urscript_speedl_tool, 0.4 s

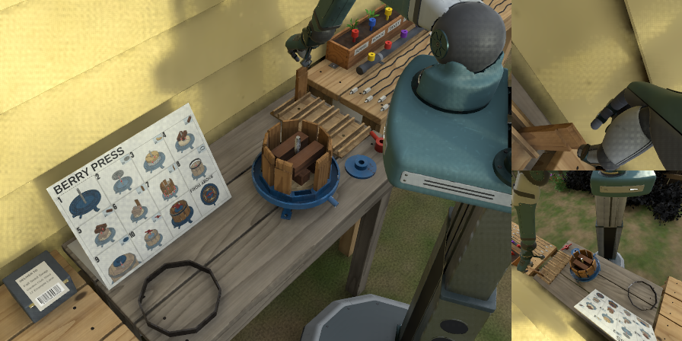R 142 1000 1416, 27 92 28, -71 0 70, 15, tips 15 26 124, 15 68 125, 6 43 74. Base. Camera 1153, 0 73 68, 100 1 0

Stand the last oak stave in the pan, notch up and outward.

speedl(in_tool([0.021, -0.004, 0.053, 0.00, 0.00, 0.00]), a=5)
rq_move(235)
set_thumb([0.000, 0.014, 0.001])
set_index([0.000, -0.011, 0.000])
set_middle([0.000, 0.000, 0.000])
set_base([0.000, 0.000, 0.000])
